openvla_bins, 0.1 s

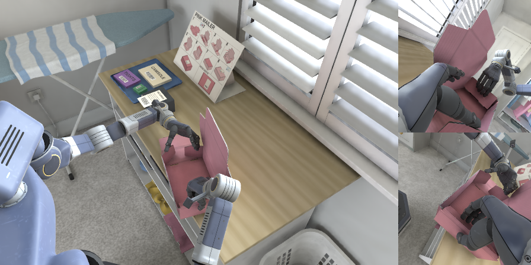R -10 241 1087, -6 73 68, -50 -61 61, 29, tips 13 26 124, 21 70 125, 4 70 125, -12 71 121, -28 71 109. L -71 56 1218, -3 82 -56, -96 14 26, 96, tips 15 10 124, 21 -103 125, 4 -104 125, -12 -105 121, -27 -104 102. Base. Camera 1773, -1 -69 -72

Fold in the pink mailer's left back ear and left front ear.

128 128 128 128 128 128 66 128 128 128 128 128 128 128 128 128 128 128 128 128 128 128 128 128 128 127 131 125 255 128 128 128 128 128 128 128 128 128 128 128 128 128 128 128 128 128 128
